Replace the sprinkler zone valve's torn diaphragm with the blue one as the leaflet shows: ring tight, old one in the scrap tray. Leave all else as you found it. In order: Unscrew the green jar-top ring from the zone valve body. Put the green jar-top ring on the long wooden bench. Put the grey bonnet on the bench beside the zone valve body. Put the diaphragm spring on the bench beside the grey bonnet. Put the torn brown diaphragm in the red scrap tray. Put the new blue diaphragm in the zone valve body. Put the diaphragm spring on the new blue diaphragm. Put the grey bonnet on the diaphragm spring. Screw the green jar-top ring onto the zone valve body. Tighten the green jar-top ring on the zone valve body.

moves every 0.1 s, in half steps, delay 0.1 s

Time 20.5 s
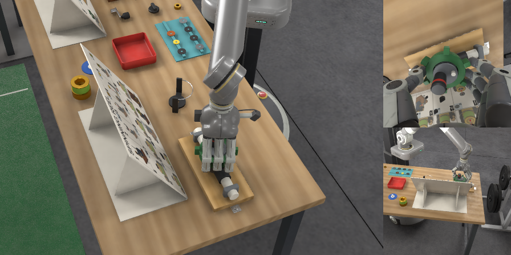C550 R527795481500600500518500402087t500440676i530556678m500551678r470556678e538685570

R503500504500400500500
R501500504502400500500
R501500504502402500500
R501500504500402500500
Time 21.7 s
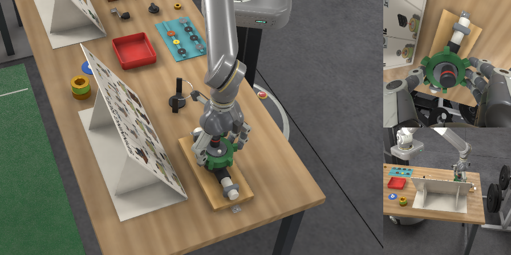C550 R528795482500600500565500576087t500440676i530556678m500551678r470556678e522688572

R498494500
hold
R500500500500500500500
hold
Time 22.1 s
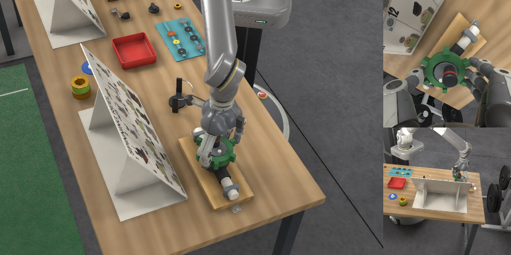C550 R528794482500600500553500585087t500440676i530556678m500551678r470556678e521687573

hold
R500486500
R502466500
R502442502
R505426503
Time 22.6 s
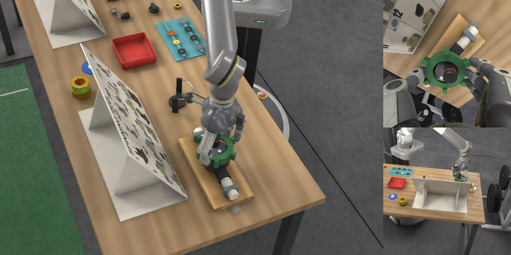C550 R528788482500600500553500585087t500440676i530556678m500551678r470556678e522685575

R519422507500498500500
R543432514500496500500
R572464521500494500500
R593496528500492500500
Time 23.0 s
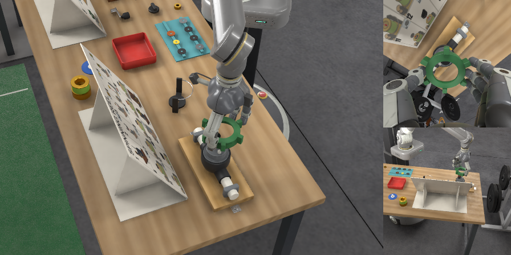C550 R534772484500600500551500586087t500440676i530556678m500551678r470556678e527678580

R602514531500492502500
R598522531502492500500
R587542529502492500500
R572566523500492500500
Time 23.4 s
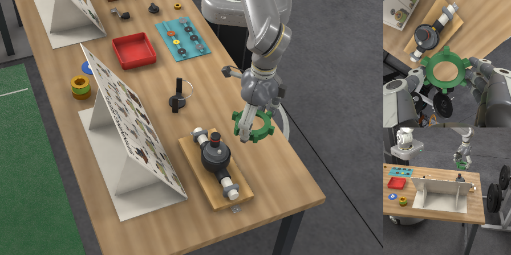C550 R556776491500600500546500589087t500440676i530556678m500551678r470556678e534676581

R547588515
R521600507
R504602501
R500594500
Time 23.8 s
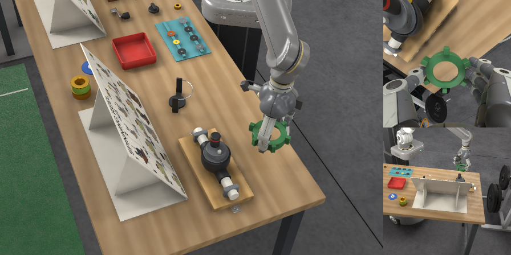C550 R565795494499600500543500590087t500440676i530556678m500551678r470556678e535682573

R500576502
R498558500
R496538501
R498522500
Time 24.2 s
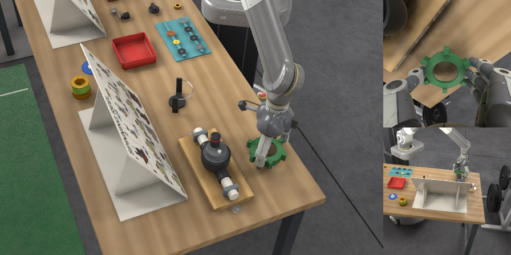C550 R565811494500600500543500590087t500440676i530556678m500551678r470556678e535687568

R500512500
hold
hold
hold
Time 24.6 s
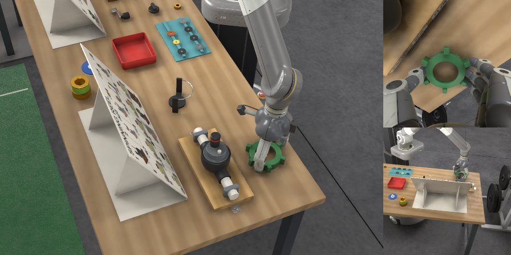C550 R565813494500600500543500590087t500440676i530556678m500551678r470556678e535688568

Rt500522499i500492500m500485499r500491499
Rt500514501i500498501m500492501r500498501
Rt500497505i500524501m500508504r500524501
Rt500478503i500549491m500528502r500550492
Rt500467499i500557482m500534499r500558482
Rt500475497i500536485m500525497r500536485
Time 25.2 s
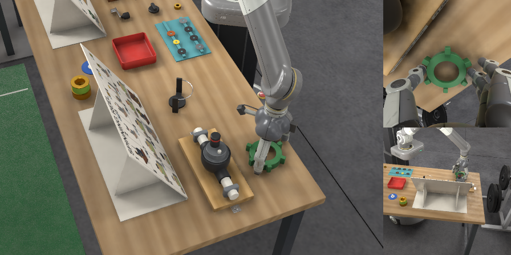C550 R565813494500600500543500590128t500423680i530600673m500575681r470601673e535688568

Rt500487497i500519488m500515497r500518489
Rt500493498i500510492r500510492
Rt500495498i500509493r500509493
R500500500t500501499m500496500r500507495
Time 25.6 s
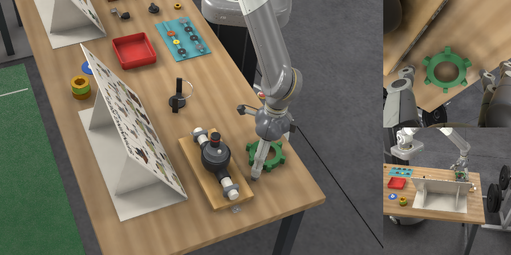C550 R565813494500600500543500590152t500409677i530621659m500590678r470621660e535688568

R500488500t500511499m500488500
R500472500
R498452498t500510499m500490499
R495436493t500508499m500490499
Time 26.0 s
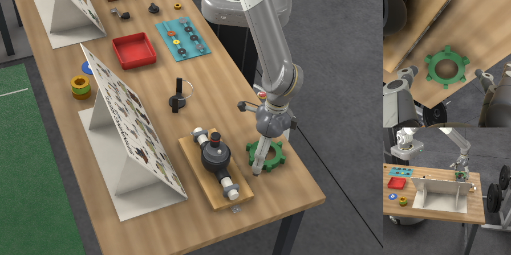C550 R565806493500600500543500590134t500420676i530624657m500577678r470625657e535685571

R483430470504500499500t500507500m500489500
R468432450506500497500t500506500m500488500
R453436446506504497500t500507500m500488500
R443434456504510497500t500507500m500488500
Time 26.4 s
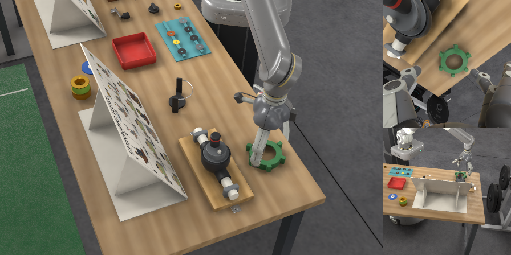C550 R558790485501600503544497590112t500428676i530624657m500563678r470625657e533685571

R437434473504514499500t500508500m500488500
R429436487502518500500t500508500m500488500
R427438497500522500500t500509500m500488500
R424440508500524500500t500509500m500488500
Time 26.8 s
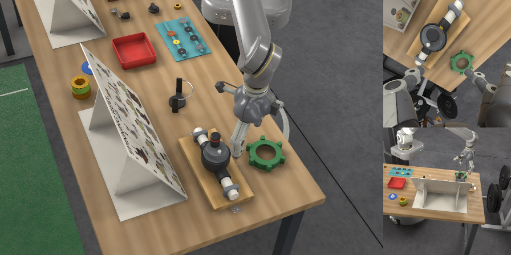C550 R543775481503600504556496583089t500436676i530624657m500549678r470625657e529683574

R419454513502526500500t500510500m500488500
R420478516502526500500t500510500m500488500
R443524511500520500500t500510500m500489500
R471566507500510502500t500510500m500495500
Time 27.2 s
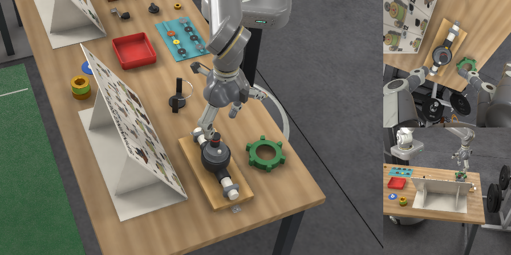C550 R527770484504600503570495571065t500447676i530624657m500535678r470625657e525681578

R490576502t500511500m500496500
R498560498500500500500t500512500e487512492
R500540502t500512500
R500526502t500504500m500499500
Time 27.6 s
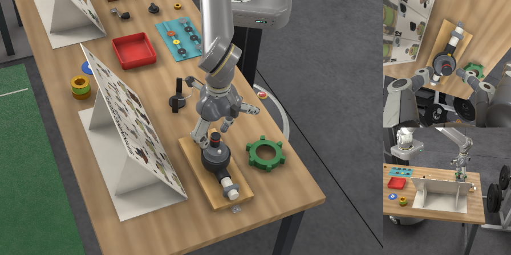C550 R526784485504600504571495570049t500459676i530624657m500531678r470625657e522684575

R502514500t500506498i500498502m500490497r500498502
Rt500504499i500501500m500499500r500500499
Rt500506499i500499501m500493499r500499501
Rt500512497i500496504m500486496r500496503
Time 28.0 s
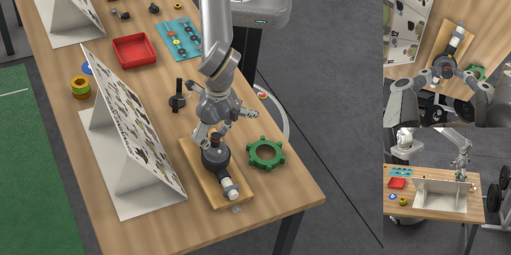C550 R526785484504600503571495570039t500465675i530625657m500527677r470622659e522685575

Rt500506501i500500499m500500501r500502498
Rt500510501i500502498m500504502r500503497
Rt500508502
Rt500502500i500501500m500494499r500501500
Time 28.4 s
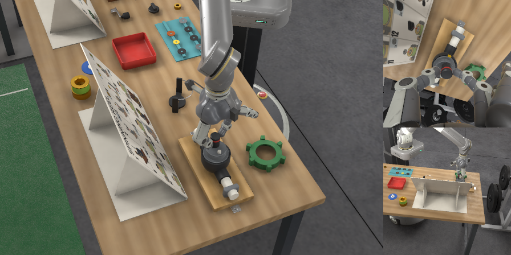C550 R526785484504600503571495570028t500474676i530624657m500525678r470624657e522685575

Rt500505497i500494505m500482495r500494505
Rt500511494i500493506m500473490r500493506
R500500500t500515493i500491508m500473488r500490508
R500488500t500518493i500494504m500474489r500494505
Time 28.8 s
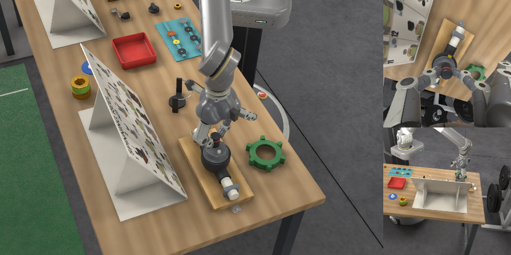C550 R526785484504600504571495570021t500475675i530615665m500519677r470614666e522685575

R500472500i500495504r500496503
R500452502i500494504r500498502
R503440508i500493505r500498501
R515450532i500495503r500498501
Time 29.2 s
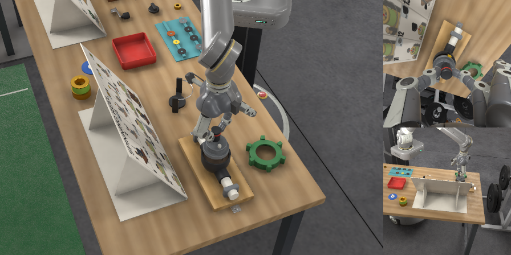C550 R527775485504600503571495570020t500475675i530608670m500519677r470609670e523682578

R529472558
R538506573i500501499r500502499
R538536575i500498501
R538552575
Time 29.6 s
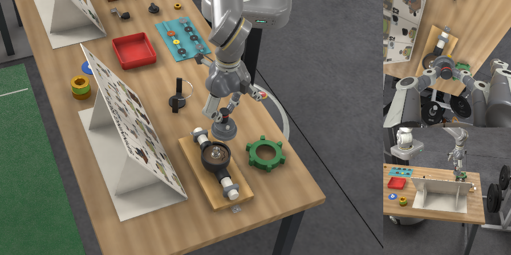C550 R534775500503600503571496570020t500475675i530606671m500519677r470605672e527672589

R538552575
R536554573i500497502
R533558568
R526564553
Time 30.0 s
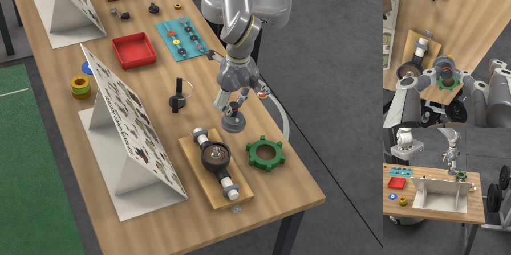C550 R542788516503600503571496570020t500475675i530602674m500519677r470607671e530668596

R520566537i500500499
R511558521
R503546508i500500499
R500532502i500496502
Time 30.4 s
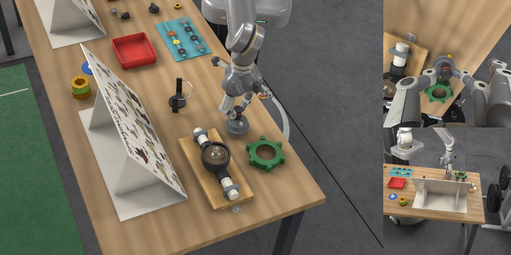C550 R545800521503600503571495570020t500475675i530601673m500519677r470607671e529669593

R500520500i500494503
R500510500
hold
hold
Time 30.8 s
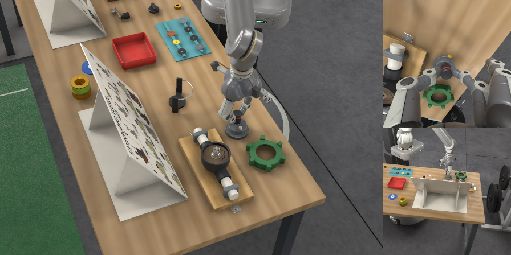C550 R545803521504600503571495570021t500475675i530596676m500519677r470607671e529670591

Rt500509497m500487495
Rt500501500i500501500m500499500r500501500
Rt500498500m500501500
Rt500497500m500502500
hold
Rr500499501
R500496500r500500501
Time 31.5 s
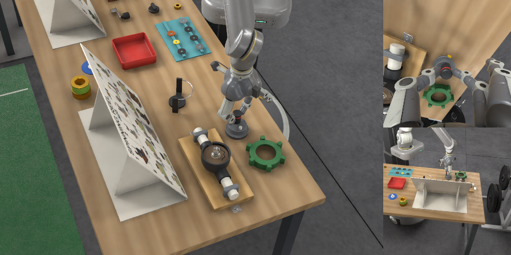C550 R545803521504600503571495570026t500472675i530597676m500522677r470607671e529670591

R500482500t500501500r500499501
R500464498i500509495m500503500r500505496
R497446494i500514492m500504500r500508494
R488446474i500514491r500511492
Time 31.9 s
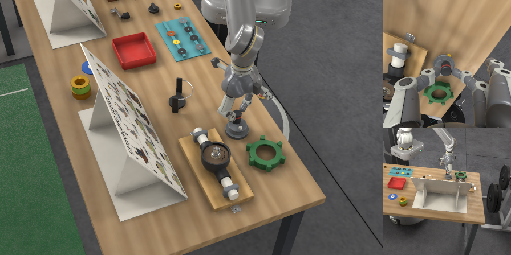C550 R545796521504600503571495570027t500472675i530601674m500523677r470607671e530668596

R473460441t500499501i500514490r500509493
R463474419i500513490m500501501r500513489
R462484411i500511491m500501501
R460488411i500508494r500508493
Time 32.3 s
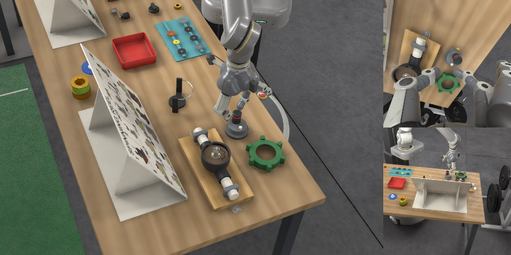C550 R539787507504600504571495570031t500472676i530618662m500526678r470619662e527673589

R460490411
R462496413498498500500
R465508418
R475526441
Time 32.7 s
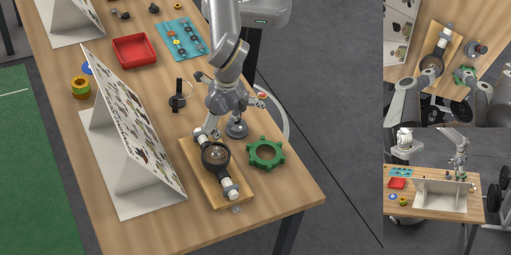C550 R530785488504600504570494571032t500471676i530625657m500526678r470624657e523684575

R488544472
R497546492i500500499
R500534500
R500520500i500501499
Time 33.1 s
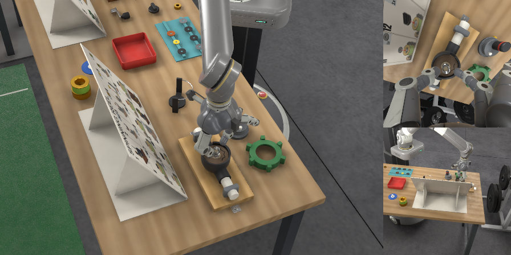C550 R527793482504600504570495571032t500471676i530623659m500526678r470624657e521689571

Ri500503497
Ri500503497
Ri500505496
Ri500503497
Rt500505500i500504496m500495500
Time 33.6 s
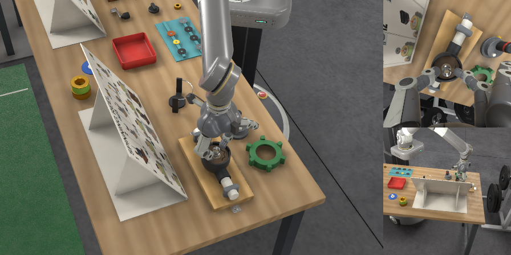C550 R527795482504600503570495571032t500471676i530622660m500526678r470624657e521689571

hold
Rt500505500m500494500
Rt500505500m500494500
Rt500505500m500495500
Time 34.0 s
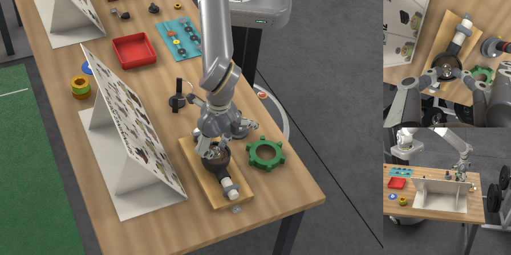C550 R527795482504600503570495571020t500477676i530620661m500520678r470624657e521689571

Rt500501500m500498500
Rt500504499i500504497m500494498r500498502
Rt500506497i500499500m500489495r500494505
Rt500508497i500495504m500486495r500493506
Rt500508497i500492506m500488495r500492506
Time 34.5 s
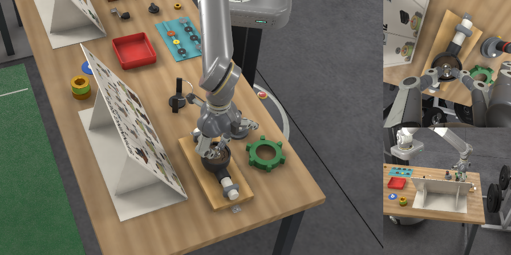C550 R527795482504600503570495571016t500479676i530620661m500518678r470621660e521689571

R500494502t500509497i500492506m500487495r500492506
R500482502i500492506r500492506
R499466508i500492505r500492505
R497454521i500492505r500492505
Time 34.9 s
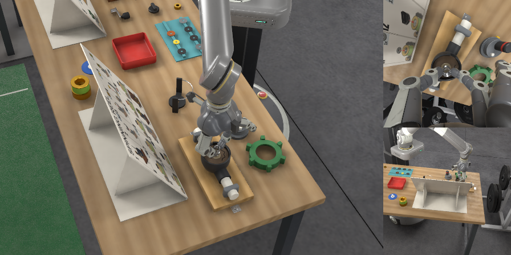C550 R527792482504600503570495571015t500479675i530611668m500517678r470612667e522687572

R497464547r500492505
R493492576i500494503r500492505
R492514592i500495503r500492504
R493524598i500495502r500494503
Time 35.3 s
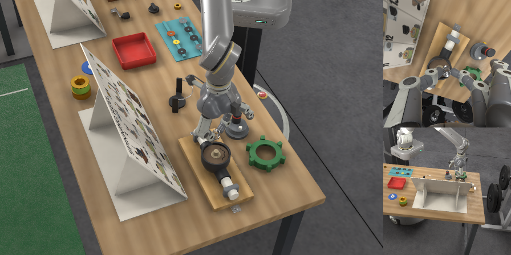C550 R526786495503600503570496571015t500479675i530602673m500517678r470602673e522677585

R493526598i500496502r500495502
R493528596502502500500
R494532592i500496501r500497501
R493542588
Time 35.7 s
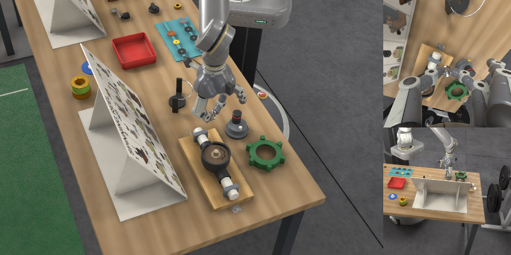C550 R525792516503600502571496570015t500479675i530598675m500517678r470596676e524669597

R493554576
R496566553
R499566531
R500556512
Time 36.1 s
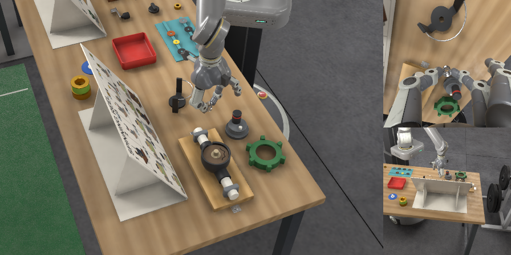C550 R524804531504600503571495570015t500479675i530595676m500517678r470595676e522669599

R499542504
R498528502
R500516500
hold
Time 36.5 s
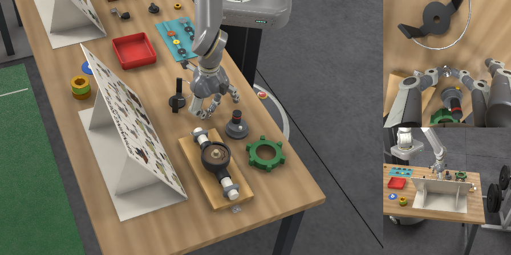C550 R524812532504600503571495570015t500479675i530595676m500517678r470595676e520671595

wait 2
Rt500504499m500494498
Rt500501500m500499500
Rt500498500m500501500
Rt500497500m500502500
Rt500496500m500503500
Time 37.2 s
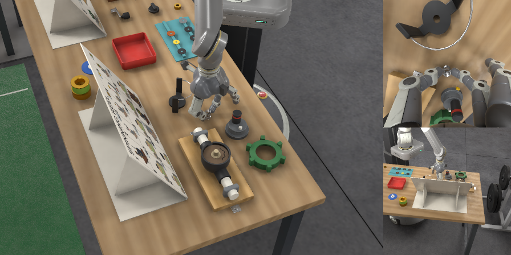C550 R524812532504600503571495570019t500477676i530595676m500519678r470595676e520671595

Ri500502499m500504500r500502499
Ri500509496r500509496
Ri500515492r500519490
Ri500521488r500520488
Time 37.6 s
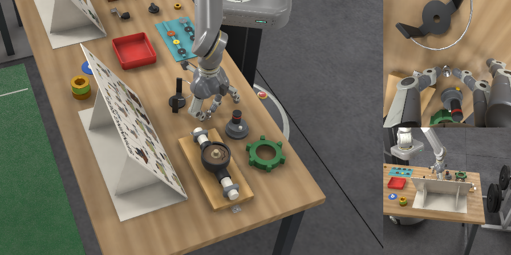C550 R524812532504600503571495570025t500474676i530602672m500523678r470604672e520671595

Ri500519487m500501500r500516489
R500494500i500514490r500512490
R500478500i500508493r500509493
R499456496500502500500i500505496
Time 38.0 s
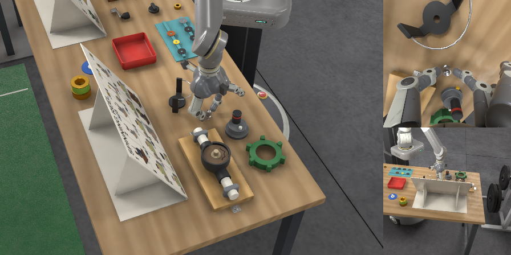C550 R524810532504600503571495570026t500474676i530622659m500524678r470622659e521670596

R500436488500504500500
R503430465500512500500
R506440434502524500500
R508454410502530500500
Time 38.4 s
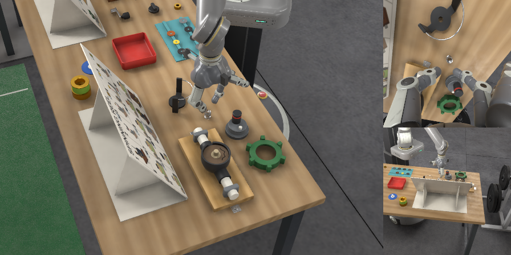C550 R525795524504600503578495563026t500474676i530625657m500524678r470624657e525667600

R508470398502534500500
R508478394500536500500
R508480394498536500500
R508484396498536500500r500500499
